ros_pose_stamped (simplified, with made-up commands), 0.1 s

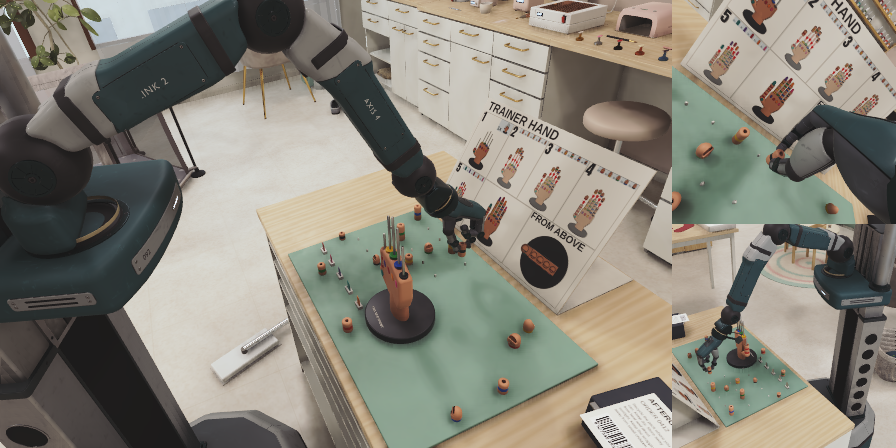R 656 217 78, 0 0 -100, 95 32 1, 3, tips 14 34 124, 16 59 125, 7 44 69. Base. Camera 465 -512 685, -7 81 -58, 99 0 -12
pose: {position: {x: 0.6555, y: 0.2171, z: 0.0782}, orientation: {x: 0.585, y: 0.811, z: 0.003, w: 0.001}}
gripper: {position: 0.0030}
thumb: {thumb_x: 0.0145, thumb_y: 0.0338, thumb_z: 0.1240}
index: {index_x: 0.0156, index_y: 0.0593, index_z: 0.1253}
middle: {middle_x: 0.0067, middle_y: 0.0442, middle_z: 0.0690}
base: {forward: 0.0000, left: 0.0000, turn_left: 0.000}

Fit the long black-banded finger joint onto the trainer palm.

pose: {position: {x: 0.6325, y: 0.1909, z: 0.1231}, orientation: {x: 0.595, y: 0.804, z: 0.003, w: 0.001}}
gripper: {position: 0.0000}
thumb: {thumb_x: 0.0161, thumb_y: 0.0445, thumb_z: 0.1208}
index: {index_x: 0.0175, index_y: 0.0493, index_z: 0.1217}
middle: {middle_x: 0.0067, middle_y: 0.0442, middle_z: 0.0660}
base: {forward: 0.0002, left: 0.0000, turn_left: 0.000}
